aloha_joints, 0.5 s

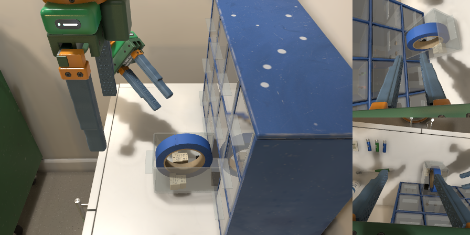R joints 120 6 -95 72 -61 97 -113, 361 -6 295, 0 0 -100, 0 100 0, 80. L joints 39 82 -66 113 124 -13 58, 421 178 157, 63 -61 -49, -61 1 -79, 29. Torso joints 823. Camera 436 -255 526, 3 72 -70, 100 -3 2
[0.682, 1.437, -1.145, 1.973, 2.171, -0.226, 1.020, 0.36, 2.086, 0.102, -1.661, 1.253, -1.071, 1.697, -1.981, 1.00, 0.823]

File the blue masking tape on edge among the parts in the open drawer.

[0.673, 1.437, -1.134, 1.970, 2.194, -0.230, 0.997, 0.36, 2.087, 0.102, -1.661, 1.255, -1.071, 1.697, -1.979, 1.00, 0.823]
